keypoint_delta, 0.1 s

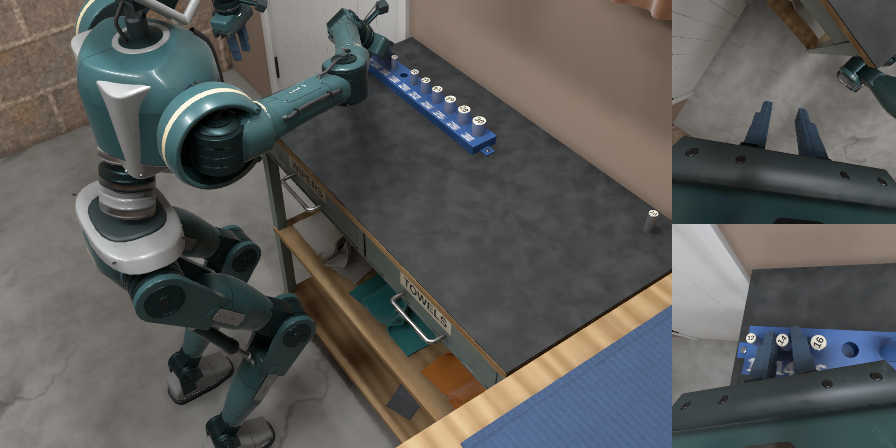R 63 1040 1624, 47 71 53, 74 1 -67, 18. L -295 1019 1635, 8 100 5, -45 8 -89, 30. Base. Camera 1884, -4 71 71, 100 6 0

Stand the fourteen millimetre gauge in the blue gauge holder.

R500499500493501505507501493 L500500500 B500500500
